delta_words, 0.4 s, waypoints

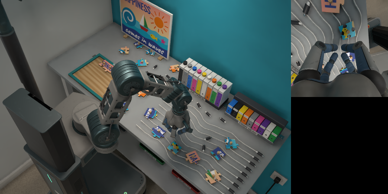R 149 1203 778, -1 100 0, -95 -1 31, 21, tips 0 -20 157, 20 0 157, 0 20 157, -20 0 157. Base. Camera 1270, 0 77 63, 100 -1 0

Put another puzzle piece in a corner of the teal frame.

R right 81 down 8 near 106 cw 4 tipright 1 close 1t500500500i500500500m500500500r500500500 B500500500
